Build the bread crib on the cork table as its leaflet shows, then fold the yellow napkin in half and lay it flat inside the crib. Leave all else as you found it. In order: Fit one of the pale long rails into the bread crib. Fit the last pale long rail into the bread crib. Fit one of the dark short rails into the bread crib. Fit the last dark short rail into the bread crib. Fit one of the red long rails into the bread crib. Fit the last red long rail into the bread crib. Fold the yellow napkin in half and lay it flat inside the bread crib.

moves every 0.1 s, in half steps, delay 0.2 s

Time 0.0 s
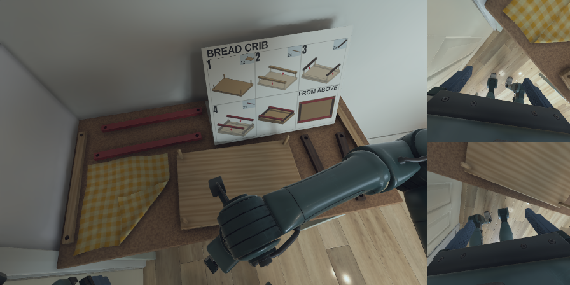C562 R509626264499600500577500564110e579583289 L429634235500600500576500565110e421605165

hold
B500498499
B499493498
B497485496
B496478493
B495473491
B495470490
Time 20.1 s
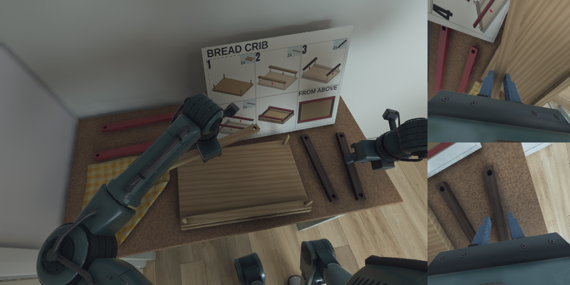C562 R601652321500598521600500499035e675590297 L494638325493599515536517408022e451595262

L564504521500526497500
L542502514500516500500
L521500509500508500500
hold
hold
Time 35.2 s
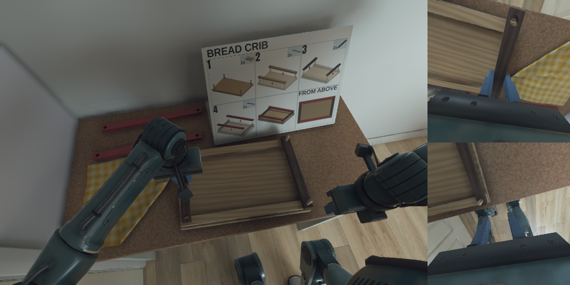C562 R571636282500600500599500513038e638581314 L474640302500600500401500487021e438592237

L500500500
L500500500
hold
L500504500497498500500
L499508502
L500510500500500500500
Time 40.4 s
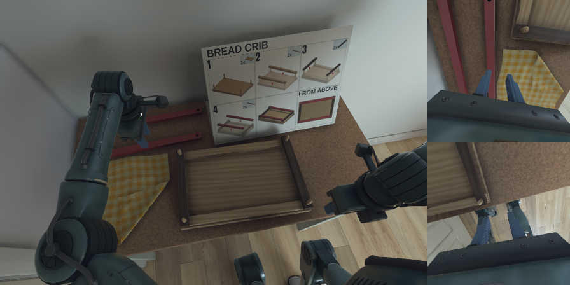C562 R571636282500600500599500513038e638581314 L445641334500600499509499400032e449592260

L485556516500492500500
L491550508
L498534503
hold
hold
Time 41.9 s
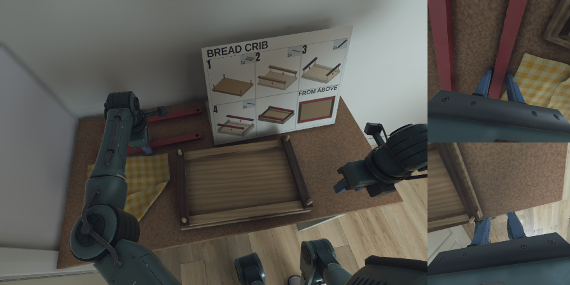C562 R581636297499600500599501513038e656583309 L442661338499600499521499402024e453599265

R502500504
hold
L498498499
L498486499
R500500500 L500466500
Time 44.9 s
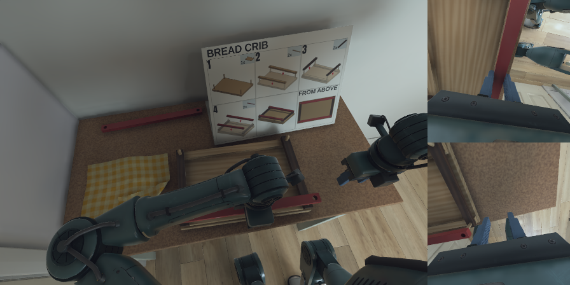C562 R583636299500600500599500513038e657583309 L518640284500600500513500401021e448596259

L500502500
L500506500
L500510500
L500510500
L500510500
L500512500
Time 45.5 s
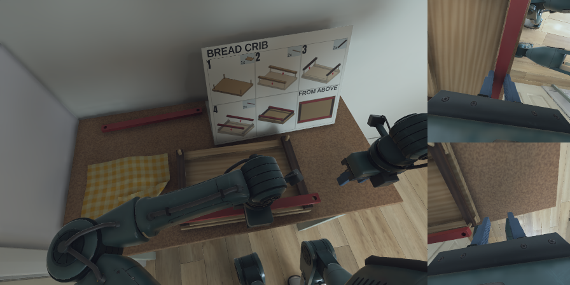C562 R583636299500600500599500513038e657583309 L518642284500600500514500401021e448597258

L500514500
L500516500
L500520500
L500522500
L498518499
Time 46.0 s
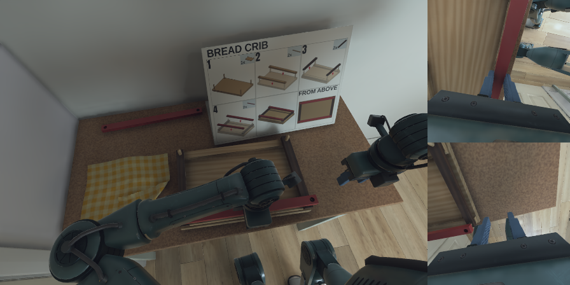C562 R583636299500600500599500513038e657583309 L518646284500600500513500401021e448599258

L500512500
L500506500
hold
hold
L500504500500500500514
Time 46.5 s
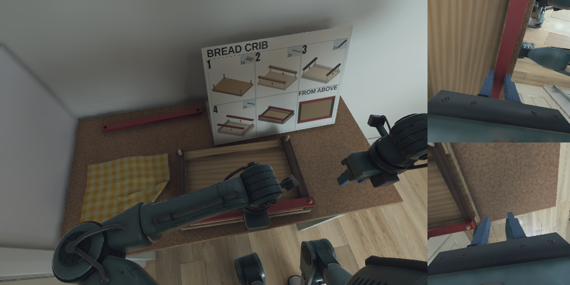C562 R583636299500600500599500513038e657583309 L518649284499600500513500401021e448600257

hold
hold
hold
L500490500
L499474502
L483460515500498500500
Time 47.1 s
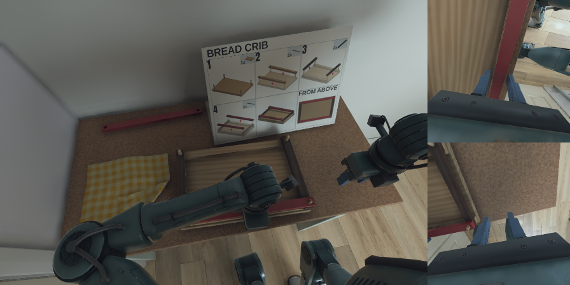C562 R583636299500600500599500513038e657583309 L518649284499600500514500401035e448600257

L462452534500496500500
L441458553500492500503
L426476567500490500500
L417488572500488500500
L416492574500488500500
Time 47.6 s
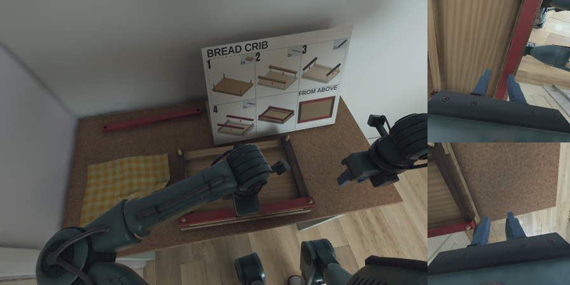C562 R583636299500600500599500513038e657583309 L508639292499600500518500402038e445595253

L416494574500490500500
L416494574502490501500e498490499
L417492575502488501500e504486511
L417490575502488501500
L418492574502488501500
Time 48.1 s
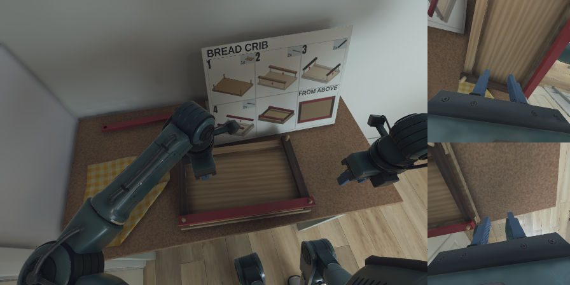C562 R583636299500600500599500513038e657583309 L485637312500600499528499404038e444592252

L422492572502490501500
L435494559502492501500
L454496543502494501500
L475496526502496501500
L490498510
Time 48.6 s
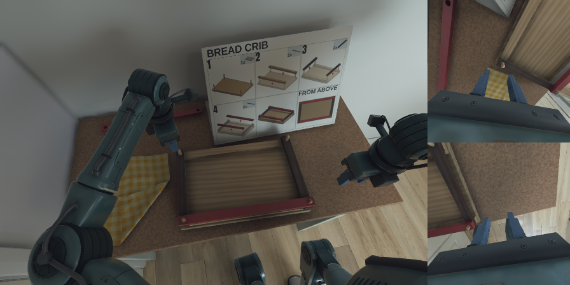C562 R583636299500600500599500513038e657583309 L464634331500600499537499407038e448591259

hold
hold
hold
hold
B501504496
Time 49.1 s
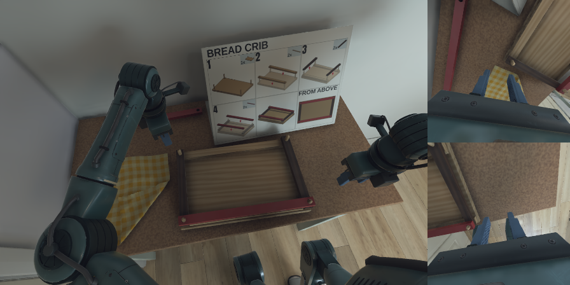C562 R583636299500600500599500513038e657583309 L463634332500600500538500408038e448591259

B502511490
B504518484
B505524478
B506528474
B506531471
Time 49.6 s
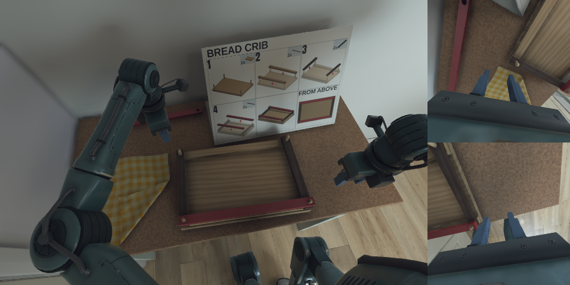C562 R579636299499600500600501508038e654583305 L461634337500600500534500406038e443591265

B507532470
B507531471
B506528474
B505524478
B504518484
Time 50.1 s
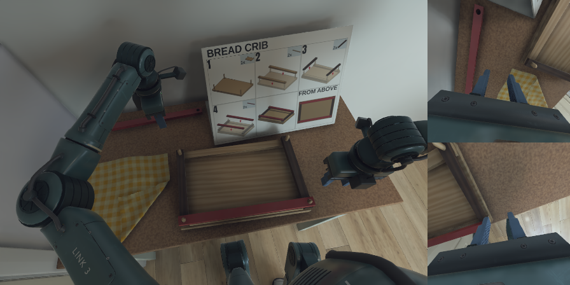C562 R571636298500600500600500497038e647583296 L457634350500600500523500403038e432591279

B502510491
hold
hold
hold
hold
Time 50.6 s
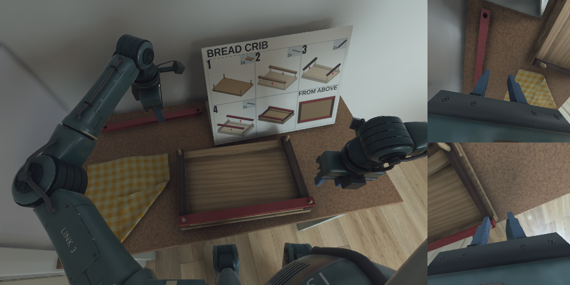C562 R569636298500600500600500494038e644583293 L457634352500600500520500402038e429591284

hold
hold
L491504508
L478508519
L464514530
L450520542
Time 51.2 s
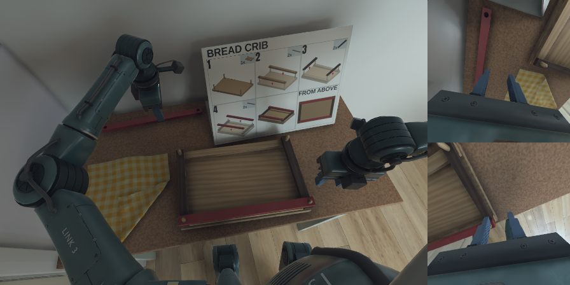C562 R569636298500600500600500494038e644583293 L454635355500600500520500402038e430591285

L441530548
L443540547
L463554532
L485564513
L498556503
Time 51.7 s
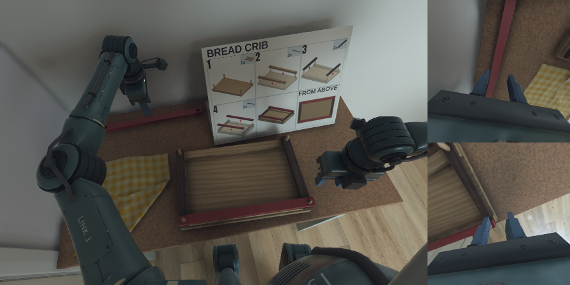C562 R569636298500600500600500494038e644583293 L441647365500600499520499402038e437593291

L500536500
L500518500
hold
hold
hold
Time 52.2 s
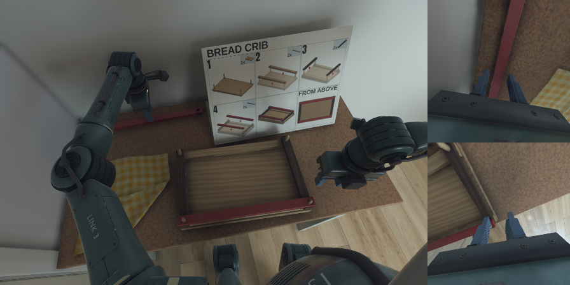C562 R569636298500600500600500494038e644583293 L441654365500600499520499402038e438597291

L501510498
L501520498
L501526498
L500528500
L500526500
L501520498
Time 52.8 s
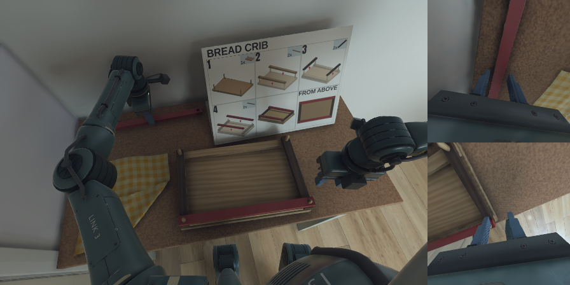C562 R569636298500600500600500494038e644583293 L441659365500600499520499402038e438599291

L500510500
hold
L502500501
L502500501499500502461
L500500500
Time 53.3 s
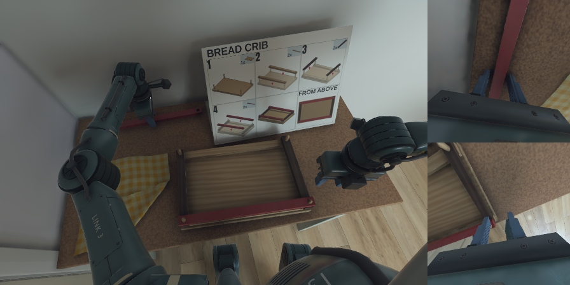C562 R569636298500600500600500494038e644583293 L441662365500600499520499402038e439600291

hold
hold
hold
hold
L500496500
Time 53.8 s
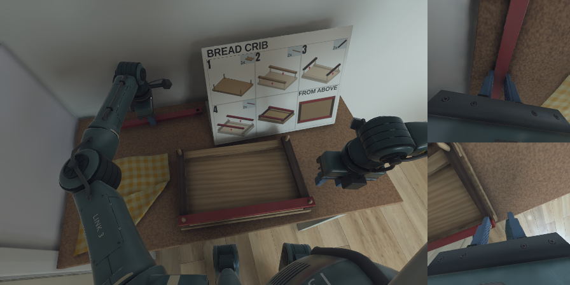C562 R569636298500600500600500494038e644583293 L441662365499600499520499402021e439600291

L500484500
L500466500
L501442496e484470491
L501424488
L503418467
L504424442
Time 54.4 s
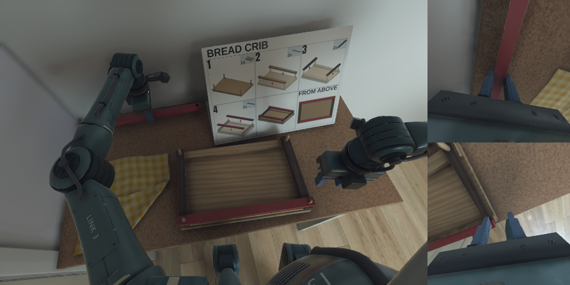C562 R569636298500600500600500494038e644583293 L441650364499600499520499402021e436595290

L504446420500502500500
L507468405
L514486400498502499500
L525492401e452490428
L545498411497502498500
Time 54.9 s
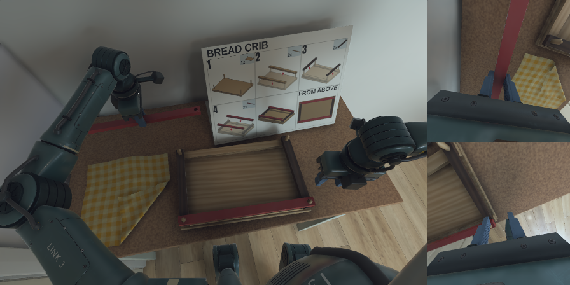C562 R569636298500600500600500494038e644583293 L444636340499600500519501402021e420592272

L568502428
L588506457498502499500
L599506483498504499500
L604506499
L604508506500502500500
